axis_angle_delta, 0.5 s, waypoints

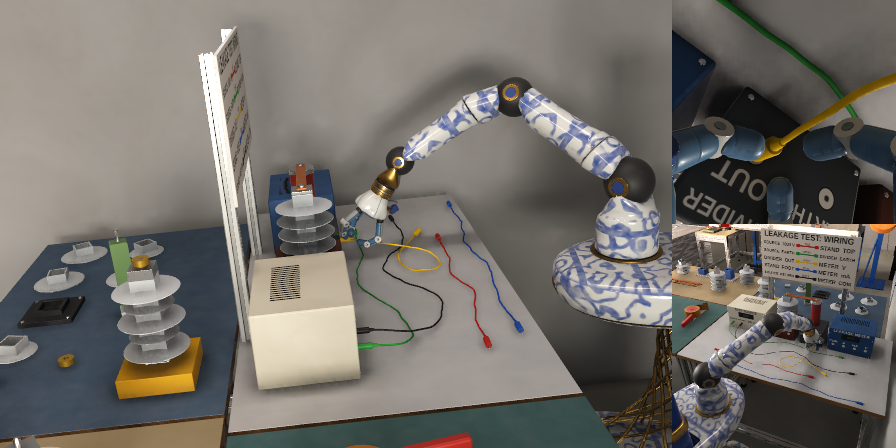R 730 -154 52, 57 8 -82, -29 95 -11, 31, tips 0 -22 133, 19 11 133, -24 11 134. Base. Camera 457 1716 787, 15 -93 -34, -99 -13 -9

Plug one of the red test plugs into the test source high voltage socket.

position: -2.7 -0.6 4.2; rotation: 0.21 0.94 -0.27 0.2; gripper: 2.9; thumb: 0.0 -0.1 0.0; index: 0.0 0.0 0.0; middle: 0.4 0.0 -0.2
base: 0.0 0.0 0.0
